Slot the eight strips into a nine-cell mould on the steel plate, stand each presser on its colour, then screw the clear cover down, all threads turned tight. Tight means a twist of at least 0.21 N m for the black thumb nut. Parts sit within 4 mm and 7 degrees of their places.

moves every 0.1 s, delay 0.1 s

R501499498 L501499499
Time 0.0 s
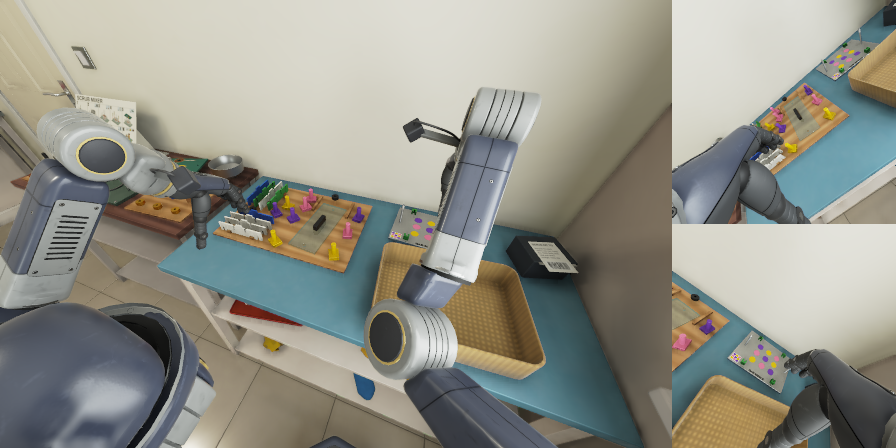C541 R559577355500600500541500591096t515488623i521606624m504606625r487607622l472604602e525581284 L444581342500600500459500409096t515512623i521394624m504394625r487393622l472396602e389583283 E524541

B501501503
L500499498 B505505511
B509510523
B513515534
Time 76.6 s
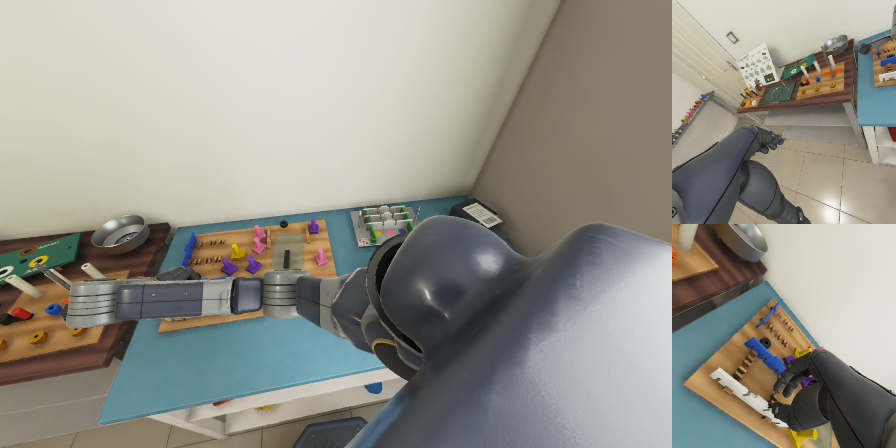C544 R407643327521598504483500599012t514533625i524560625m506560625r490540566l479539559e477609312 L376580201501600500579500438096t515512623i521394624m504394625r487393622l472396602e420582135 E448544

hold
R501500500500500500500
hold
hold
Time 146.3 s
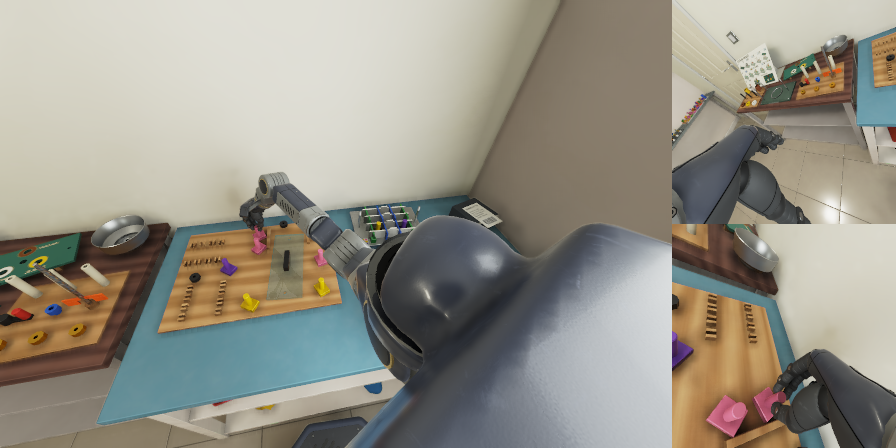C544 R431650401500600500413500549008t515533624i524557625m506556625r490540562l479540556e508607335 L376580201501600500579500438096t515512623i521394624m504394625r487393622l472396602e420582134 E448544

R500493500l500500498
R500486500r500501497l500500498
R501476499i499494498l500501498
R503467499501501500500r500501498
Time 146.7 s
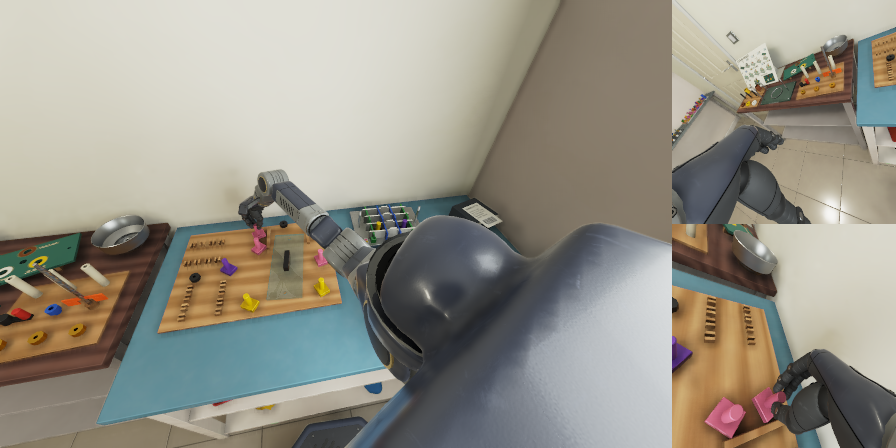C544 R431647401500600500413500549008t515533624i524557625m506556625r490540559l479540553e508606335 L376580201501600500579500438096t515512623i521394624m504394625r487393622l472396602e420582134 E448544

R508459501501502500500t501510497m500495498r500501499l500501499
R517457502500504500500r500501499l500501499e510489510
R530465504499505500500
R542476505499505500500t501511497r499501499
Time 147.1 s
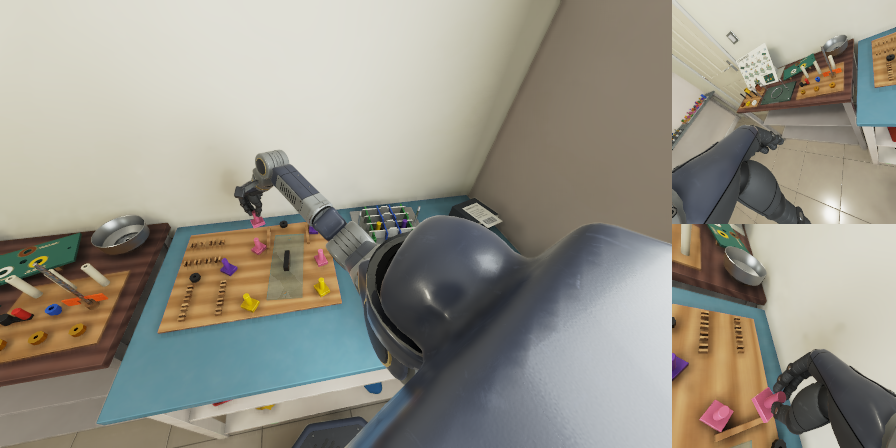C544 R434631401500600501415500552008t515533624i524557625m507556625r490542557l478541551e511603338 L376580201501600500579500438096t515512623i521394624m504394625r487393622l472396602e420582134 E448544

R549487506499505500500r499501499
R551494507500505500500
R551498507500505500500i499493498
R551499507500505500500
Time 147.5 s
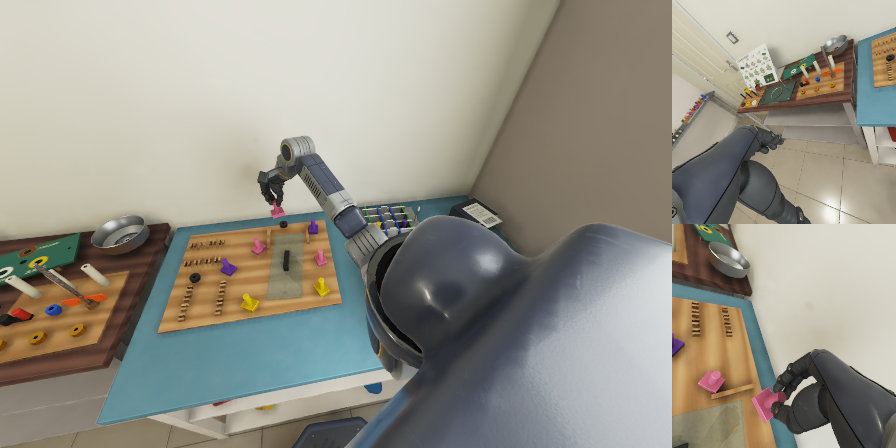C544 R454624404500600500419500559008t515533624i524557625m507556625r490543556l478542551e522606337 L376580201501600500579500438096t515512623i521394624m504394625r487393622l472396602e420582134 E448544

R551500506499505500500
R551500506500505500500
R551500507500505500500e523504494
R551499507500505500500
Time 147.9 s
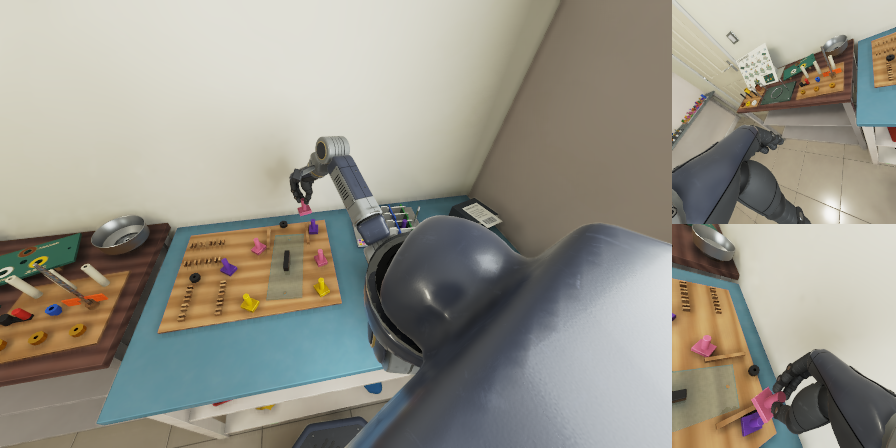C544 R477624407499600500424499565008t515533624i524557626m507556625r490543556l478542551e532610334 L376580201501600500579500438096t515512623i521394624m504394625r487393622l472396602e420582134 E448544

R550499506500505499500
R550499506499505499500
R551499506499505500500
R551499507500505500500
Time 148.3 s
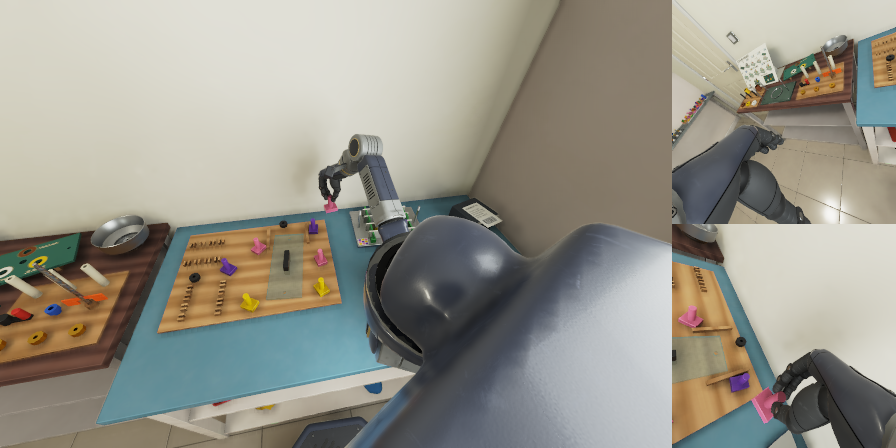C544 R499624410500600500429500571008t515533624i524557626m507556625r490543556l478542551e541611331 L376579201500600500579500438096t515512623i521394624m504394625r487393622l472396602e419582134 E448544

R551501506500505500500
R551502506500506500500
R549507506500506499500
R546512506500505499500
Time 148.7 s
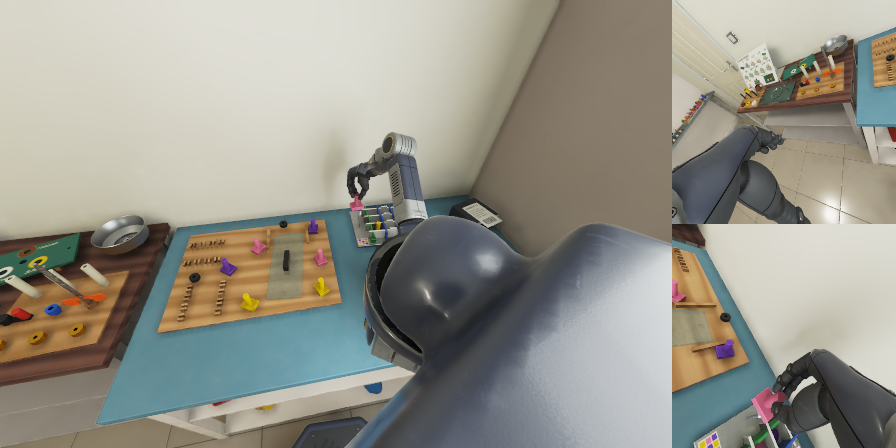C544 R521624413499600500435500576008t515533624i524557626m507556625r490543556l478542551e548610329 L376579201500600500579500438096t515512623i521394624m504394625r487393622l472396602e419582134 E448544

R535519504500504500500e511501493
R522523503500503500500
R510520501
R503514499
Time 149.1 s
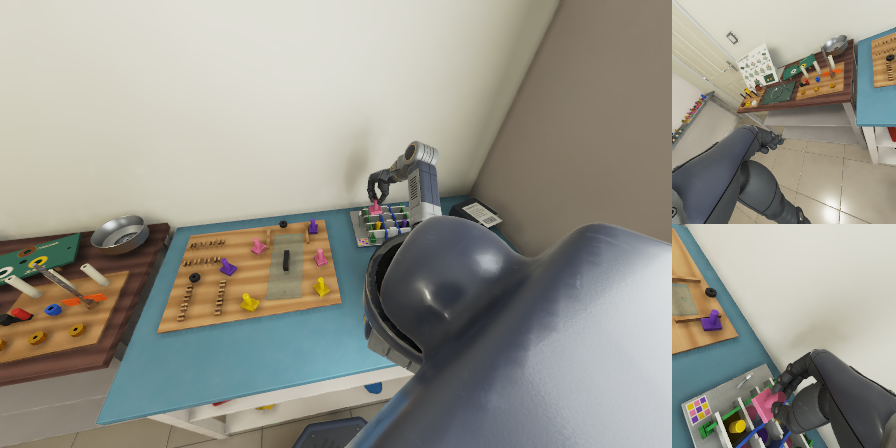C544 R537632415499600499440500580008t515533624i524557626m507556625r490543556l478542551e552610326 L376579201500600500579500438096t515512623i521394624m504394625r487393622l472396602e419582134 E448544

R501507499
R501502499t502511497
hold
R500499499
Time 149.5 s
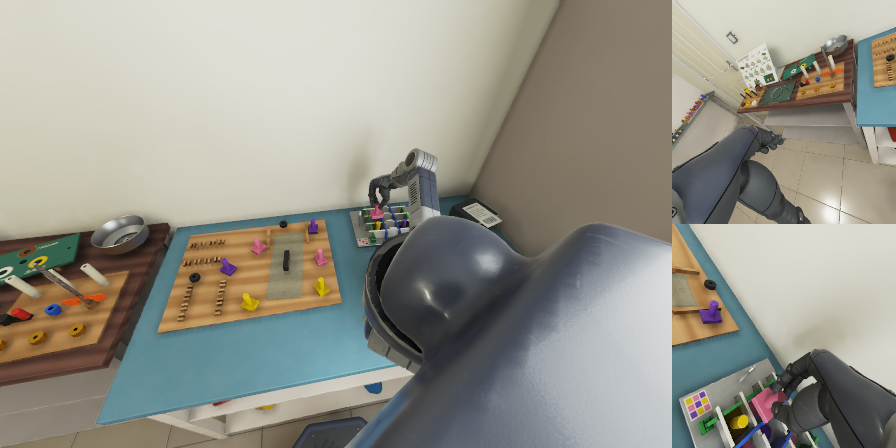C544 R538636415500600499440500580008t515533624i524557626m507556625r490543556l478542551e552612325 L376580201501600500579500438096t515512623i521394624m504394625r487393622l472396602e419582134 E448544

hold
hold
hold
R499499499
hold
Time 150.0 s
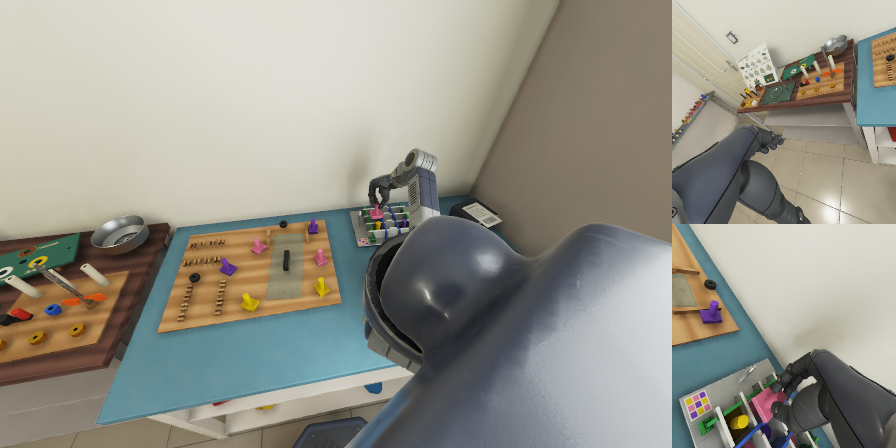C544 R538636415500600499440500580008t516533624i524557626m507556625r490543556l478542551e552612325 L376579201500600500579500438096t515512623i521394624m504394625r487393622l472396602e419582134 E448544

hold
hold
R502502499500501502500
R504504499500502503500
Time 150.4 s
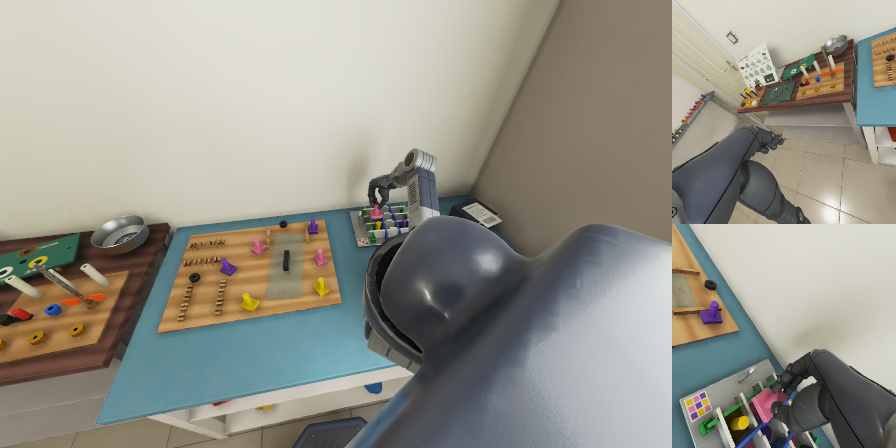C544 R537636415499600499441500580008t516533624i524557626m507556625r490543556l478542551e551612325 L376579201500600500579500438096t515512623i521394624m504394625r487393622l472396602e419582134 E448544

R503504499
R501504499501500501500
R500505499
R500506499
